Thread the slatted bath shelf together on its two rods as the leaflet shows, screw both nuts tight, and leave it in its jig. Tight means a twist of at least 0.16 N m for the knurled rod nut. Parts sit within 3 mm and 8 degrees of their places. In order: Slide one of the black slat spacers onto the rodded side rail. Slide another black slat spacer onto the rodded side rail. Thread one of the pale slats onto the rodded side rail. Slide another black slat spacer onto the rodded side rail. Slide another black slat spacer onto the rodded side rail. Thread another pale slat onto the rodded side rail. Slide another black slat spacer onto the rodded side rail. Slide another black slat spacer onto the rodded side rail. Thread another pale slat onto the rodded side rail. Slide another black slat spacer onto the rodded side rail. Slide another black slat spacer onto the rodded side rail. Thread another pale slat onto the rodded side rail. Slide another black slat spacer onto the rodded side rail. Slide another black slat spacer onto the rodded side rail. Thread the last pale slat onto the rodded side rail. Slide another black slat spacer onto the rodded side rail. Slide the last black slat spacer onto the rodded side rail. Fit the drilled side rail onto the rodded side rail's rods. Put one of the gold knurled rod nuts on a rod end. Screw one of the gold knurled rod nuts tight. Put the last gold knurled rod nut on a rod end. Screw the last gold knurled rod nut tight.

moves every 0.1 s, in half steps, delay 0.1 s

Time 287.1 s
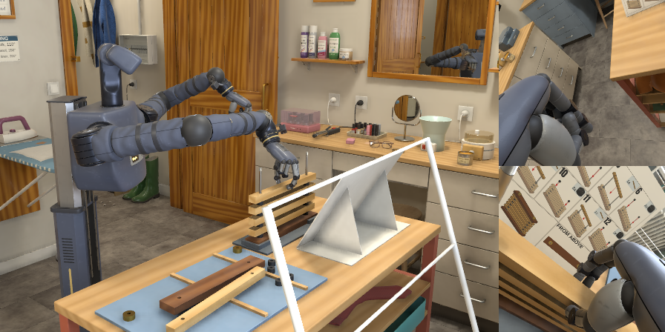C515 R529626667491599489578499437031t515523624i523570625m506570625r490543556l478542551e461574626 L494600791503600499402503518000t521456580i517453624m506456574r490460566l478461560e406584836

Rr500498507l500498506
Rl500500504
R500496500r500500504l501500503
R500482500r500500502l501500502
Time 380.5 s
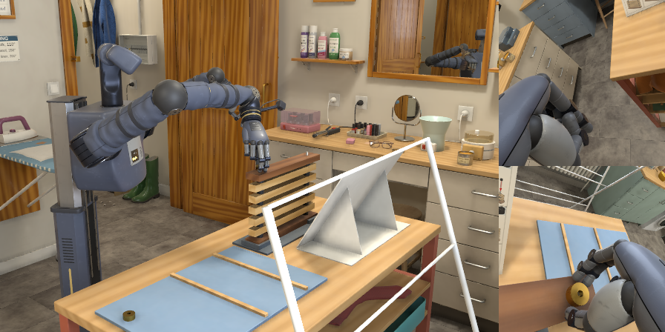C515 R508604642500600499527500404033t514523624i524571626m507571625r491540564l478540558e445548609 L494600791503600499402503518000t521456580i517453624m506456574r490460566l478461560e406584836

R498498499501416498500l501499501
R497498498500400500500
R498500499500390500500e446526410
R499500497500386500500
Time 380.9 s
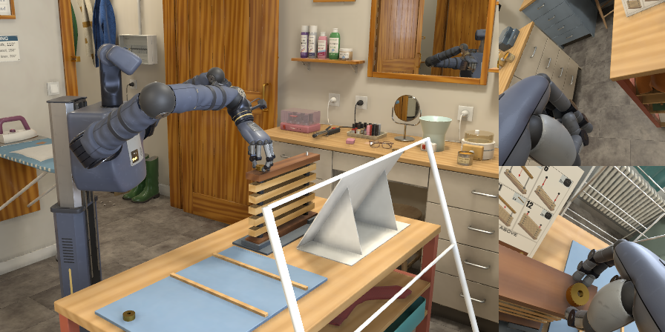C515 R508604642500600499579500439033t514523624i524571626m507571625r491540566l479539559e435550593 L494600791503600499402503518000t521456580i517453624m506456574r490460566l478461560e406584836

R499500497502388501500
R499500497502394501500e462552438
R501500498501402498500
R503500499501406498500
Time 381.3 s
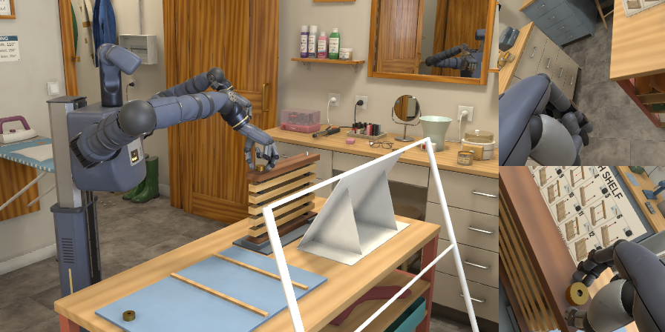C515 R508604642499600499599501514033t514523624i524571626m507571625r491540566l479539559e427560580 L494600791503600499402503518000t521456580i517453624m506456574r490460566l478461560e406584836

R502500501502408501500e508560482
R503500499502406501500e529582494
R501502498502400501500e550594513
R501504498502394501500t501502500i500498500m500498500
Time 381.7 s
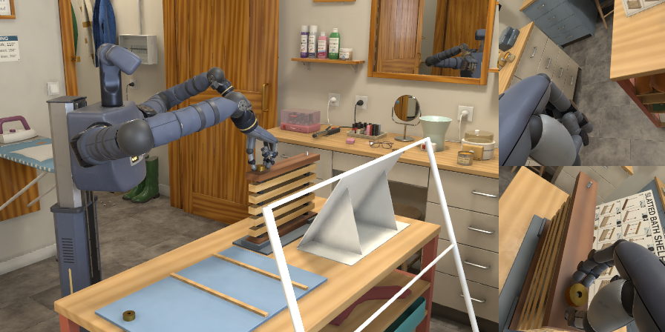C515 R508604642500600499568501574033t514523624i524571626m507571625r491540566l479539559e433576579 L493600791503600499402503518000t521456580i517453624m506456574r490460566l478461560e406585836

R501502498500394500500t501505500i500494500m500495500
R500498500500400500500t500505500m500495500
R498500503500418500500t500505500i500494500m500495500
R499500502500438500500t500504500i500499500m500499500
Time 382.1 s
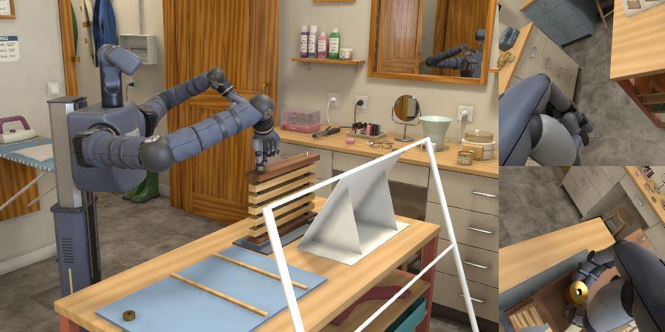C515 R508604642500600500500500600024t515527624i524567626m507567626r491540566l479539559e445581590 L494600791503600500402503518000t521456580i517453624m506456574r490460566l478461560e406585836

R500500500500464500500t500503499i500498499m500499499
Rt500508498i499496499m499497499r499500498l500501499
R500500500498510499500t501513496i499493498m499494498r500500497l500500497
R500500500498532499500t501514496i499493498
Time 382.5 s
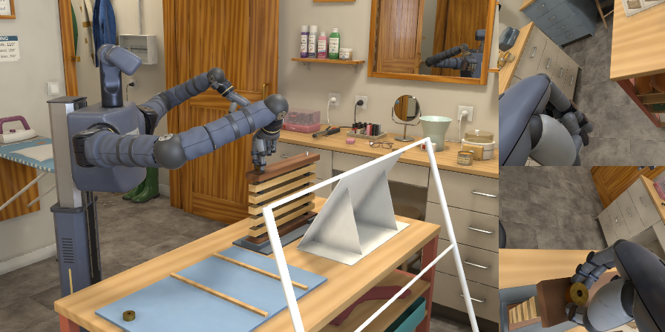C515 R508604642500600501479499598021t515528624i524565625m506565625r490540565l479539559e447581593 L494600791503600500402503518000t521456580i517453624m506456574r490460566l478461560e406585836

R500500500500558500500t501514496i499492498m500494498r500500497l501500497
R500498500500580500500r500500497e448494442
R500498500500594500500l501501498
R498500499500602500500r500500497l500500498
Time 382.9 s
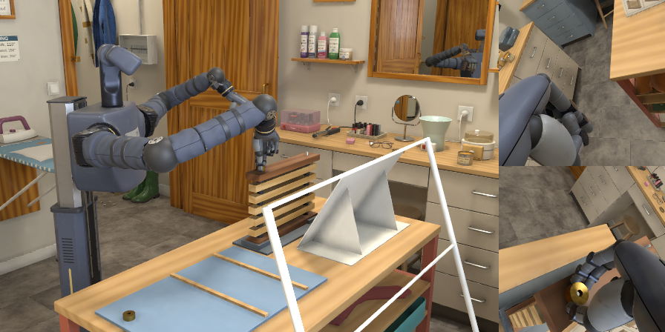C515 R508604642500600499525501597020t515529624i524564625m506564625r490540561l479539555e438580583 L494600791503600500402503518000t521456580i517453624m506456574r490460566l478461560e406584836

R498500499501604498500
R500498500501604498500r500501497l500500498
R500498500502602501500e481464493
R500500500502602501500
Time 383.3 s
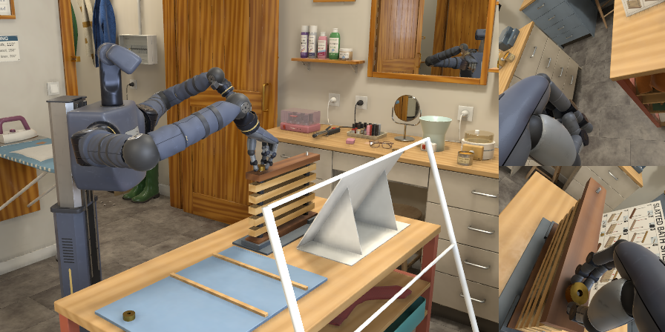C515 R508604642500600499584500553020t515529624i524564625m506564625r491540558l479540553e430575577 L494600791503600499402503518000t521456580i517453624m506456574r490460566l478461560e406584836

R501500503500604500500r499501499l500501499
R501498503500608500500e532454540
R502498501500614500500
R502500501500618500500r500501499l500501499
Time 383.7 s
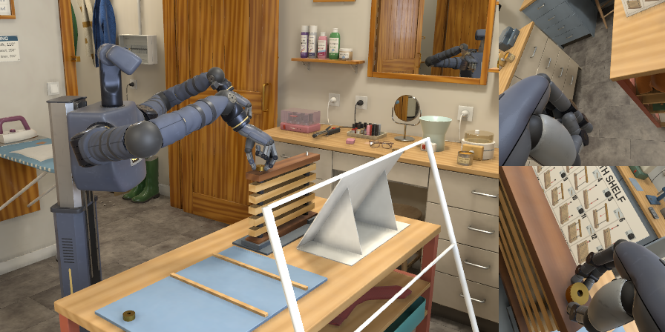C515 R508604642500600500598500480020t515529624i524564625m506564625r490541557l479541552e436566585 L494600791503600500402503518000t521456580i517453624m506456574r490460566l478461560e406584836

R502500501500618500500e556454586
R501500503499610502500e542434591
R500500500499598502500t502511497i499495498m500495498r500501499e526424594
R500500500499578502500t501504499i500498499m500498499r500501500e515436581
